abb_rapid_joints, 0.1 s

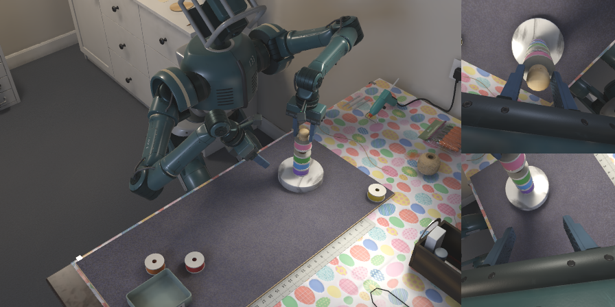R joints 59 48 -26 121 -82 97 -10, 399 -154 204, 16 57 -80, 96 -28 0, 76. L joints 120 17 -100 93 -62 88 4, 417 19 198, -1 -1 -100, -94 -35 1, 42. Torso joints 245. Base. Camera 1290 -956 1306, -58 45 -67, 64 77 -3
T_ROB_R: MoveAbsJ [58.7,48.2,-26.4,120.6,-81.7,97.4,-9.5], vmax, fine, tool0;
T_ROB_R: g_MoveTo 76.0;
T_ROB_L: MoveAbsJ [119.6,17.3,-99.8,93.4,-61.5,88.0,3.8], vmax, fine, tool0;
T_ROB_L: g_MoveTo 42.2;
Set_torso [244.5];
Set_base [0.0,0.0,0.0];

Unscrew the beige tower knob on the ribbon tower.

T_ROB_L: MoveAbsJ [116.2,18.0,-95.7,93.5,-64.4,90.6,-20.8], vmax, fine, tool0;
Set_base [-0.2,0.1,0.0];
